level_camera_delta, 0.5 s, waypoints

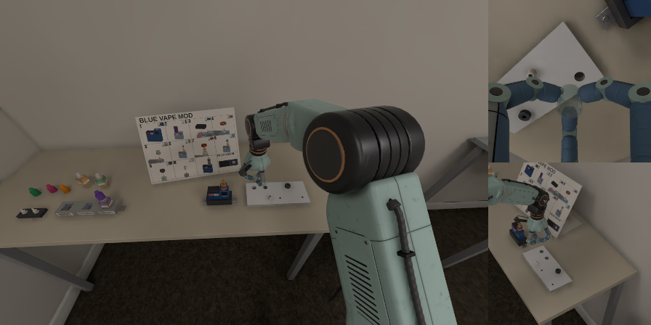R 47 549 480, 0 100 0, -41 0 91, 21, tips 0 -19 132, 16 9 132, -15 9 131. Camera 1498, 0 69 73, 100 0 0

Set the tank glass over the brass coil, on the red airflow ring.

R406450478500500500485t500506497i492494495m507496496
